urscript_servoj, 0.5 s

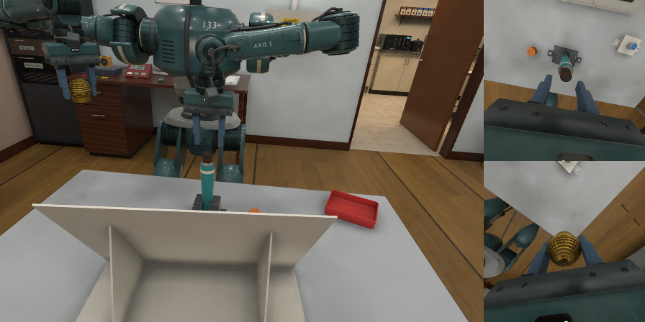R joints 111 67 -95 131 -75 95 -167, 328 -243 310, 1 1 -100, 79 -62 0, 53. L joints 102 36 -103 113 97 -81 76, 399 111 235, 0 -1 -100, 0 -100 1, 46. Torso joints 411. Base. Camera 1036 227 506, -89 -5 -45, -8 100 5
servoj([1.9345, 1.1656, -1.6524, 2.2909, -1.3021, 1.6570, -2.9155]) # right
rq_move(131) # right
servoj([1.7822, 0.6287, -1.7923, 1.9777, 1.6966, -1.4088, 1.3223]) # left
rq_move(149) # left
set_torso([0.411])
set_base([0.000, 0.000, 0.0000])

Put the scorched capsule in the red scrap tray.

rq_move(153) # right
servoj([1.7604, 0.6169, -1.8004, 1.9713, 1.6746, -1.3905, 1.3289]) # left
set_base([0.000, 0.000, -0.0001])
